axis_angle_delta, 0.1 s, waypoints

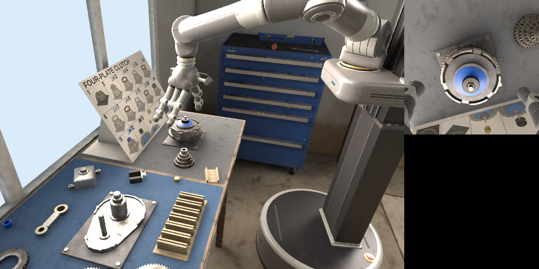R 682 156 116, 1 1 -100, 50 87 2, 139, tips 0 -82 177, 30 124 157, 0 80 179, -30 122 160. Camera 548 1079 570, 6 -86 -51, -99 -10 4

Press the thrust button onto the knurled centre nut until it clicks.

position: -0.2 0.9 3.8; rotation: 0.67 -0.71 -0.22 12.5; gripper: 11.3; thumb: 0.0 1.1 -0.1; index: 0.0 0.0 0.0; middle: 0.0 -1.8 -0.1; ring: 0.0 0.3 -0.3
